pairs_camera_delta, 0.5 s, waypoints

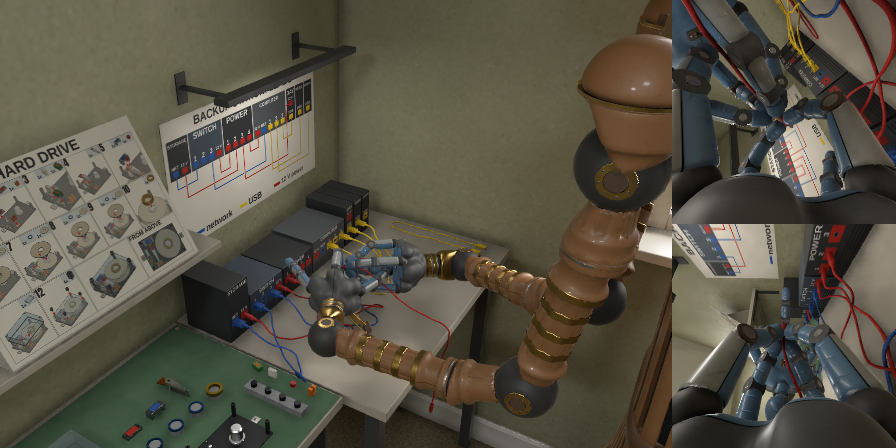R 40 106 1611, -99 1 -12, 4 96 -27, 7, tips 0 -14 179, 14 0 180, 0 12 179, -14 0 179. L 10 101 1616, 10 -48 87, 0 87 49, 3, tips 0 12 161, 116 0 177, -1 -11 161, -126 0 173. Base. Camera 1011, 0 -87 -49

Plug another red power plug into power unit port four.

R: position x=+0 y=+0 z=+0 grip=-7 thumb thumb_x=+0 thumb_y=+14 thumb_z=-6 index index_x=-19 index_y=+0 index_z=-9 middle middle_x=+0 middle_y=-19 middle_z=-9 ring ring_x=+19 ring_y=+0 ring_z=-8 | L: position x=+0 y=+0 z=+0 grip=-3 thumb thumb_x=+0 thumb_y=-13 thumb_z=-11 index index_x=+0 index_y=+0 index_z=+0 middle middle_x=+0 middle_y=+19 middle_z=-17 ring ring_x=-3 ring_y=+0 ring_z=-2 | base forward=+0 left=+0 turn_left=+0.0
